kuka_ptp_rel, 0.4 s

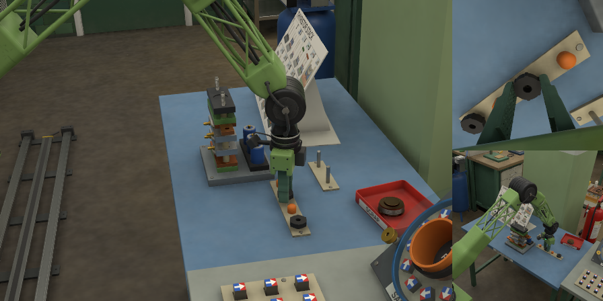R joints 12 49 97 0 34 -168, 884 -180 12, 0 0 -100, 41 91 0, 35. Torso joints 610. Base. Camera 592 -1401 793, 11 88 -46, 99 -16 -5

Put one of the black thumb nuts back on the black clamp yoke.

PTP_REL {A1 -0.01, A2 -0.12, A3 -0.04, A4 0.00, A5 0.14, A6 0.01}
GRIP(0.0)
